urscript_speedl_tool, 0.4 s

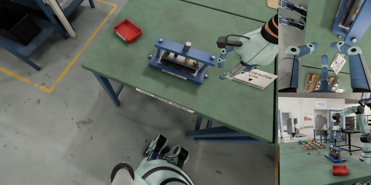R 296 342 214, 1 100 1, 61 -1 79, 35, tips 0 -26 147, 22 13 147, -22 13 147. Base. Camera 535, 0 93 37, 100 0 0

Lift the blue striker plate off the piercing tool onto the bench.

speedl(in_tool([0.000, 0.000, 0.000, 0.00, 0.00, 0.00]), a=5)
rq_move(191)
set_thumb([0.000, 0.000, 0.000])
set_index([0.000, 0.000, 0.000])
set_middle([0.000, 0.000, 0.000])
set_base([0.188, 0.132, 0.462])
